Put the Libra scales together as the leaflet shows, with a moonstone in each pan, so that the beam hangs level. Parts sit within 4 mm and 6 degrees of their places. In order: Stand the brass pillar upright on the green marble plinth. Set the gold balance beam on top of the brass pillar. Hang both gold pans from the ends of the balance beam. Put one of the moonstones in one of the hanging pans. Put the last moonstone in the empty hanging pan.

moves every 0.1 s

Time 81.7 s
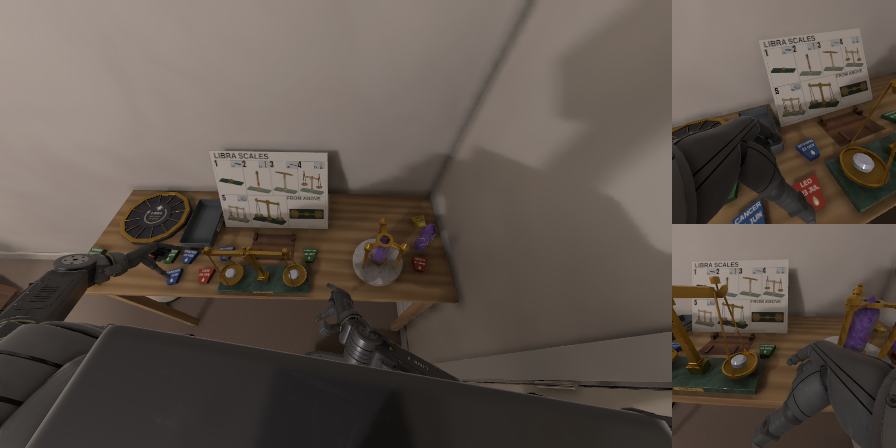C555 R494665298437576519529500596060t512490603i512589604m505537562r492534556l482533550e579621229 L376659328555583498497500400059t512510603i513414605m505463562r492467556l482467550e385588251 E508556

hold
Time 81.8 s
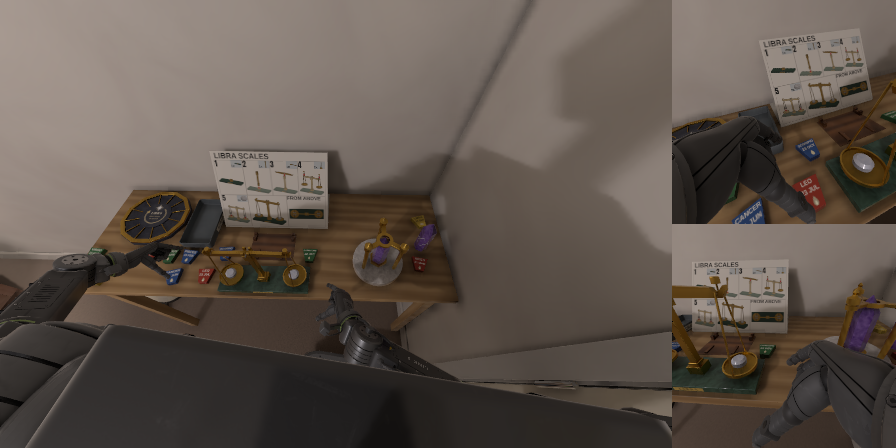C555 R494665298437576519529500596060t512490603i512589604m505537562r492534556l482533550e579621229 L376659328555583498497500400059t512510603i513414605m505463562r492467556l482467550e385588251 E508556

done
